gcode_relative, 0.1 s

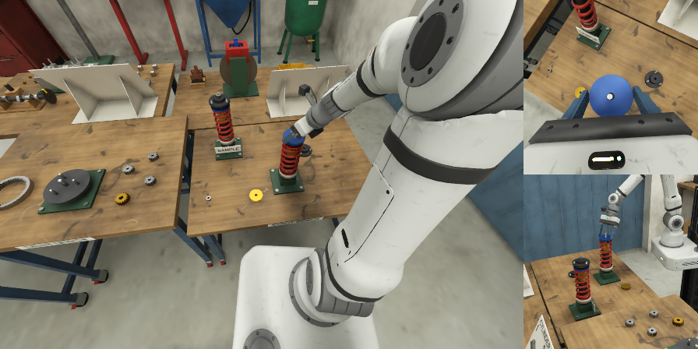R 522 58 295, 36 36 -86, 70 -71 0, 80. Camera -4 153 784, 58 2 -82, 4 -100 0

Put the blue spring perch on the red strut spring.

G91 G1 X0.0 Y0.1 Z-3.4 A0.0 B0.0 C0.0 S62.9
